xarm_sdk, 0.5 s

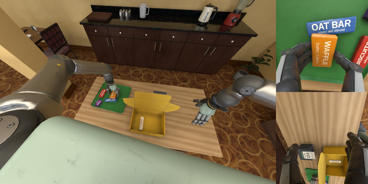R 440 -282 237, 13 2 -99, -99 -10 -14, 126, tips 0 -75 145, 23 74 147, 0 74 147, -23 74 147. L 538 382 28, -7 -2 -100, -11 99 -1, 53, tips 0 38 145, 23 -33 147, 0 -32 147, -23 -32 147. Base. Head 16 56. Camera 124 19 801, 53 15 -83, 27 -96 0
right.set_servo_cartesian([440.3, -281.8, 237.5, -172.2, 0.3, -84.1])
right.set_gripper_position(850)
right.move_thumb(0.0, -75.3, 145.1)
right.move_index(23.0, 73.6, 146.7)
right.move_middle(0.0, 73.6, 146.7)
right.move_ring(-23.0, 73.6, 146.7)
left.set_servo_cartesian([538.1, 382.0, 28.4, -179.5, -4.3, -173.6])
left.set_gripper_position(354)
left.move_thumb(0.0, 37.8, 144.7)
left.move_index(23.0, -32.7, 146.7)
left.move_middle(0.0, -32.4, 146.6)
left.move_ring(-23.0, -32.2, 146.7)
base.move(0.0, 0.0, 0.0)
head.move(15.5, 56.1)

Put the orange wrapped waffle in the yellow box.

right.set_servo_cartesian([440.2, -282.0, 237.5, -172.3, 0.4, -84.1])
left.set_servo_cartesian([512.1, 367.7, 62.0, -179.5, -4.3, -173.6])
left.set_gripper_position(253)
left.move_thumb(0.0, 17.6, 140.0)
left.move_index(23.0, -20.7, 144.7)
left.move_middle(0.0, -20.4, 144.5)
left.move_ring(-23.0, -21.2, 144.7)
base.move(-0.2, 0.1, 0.0)
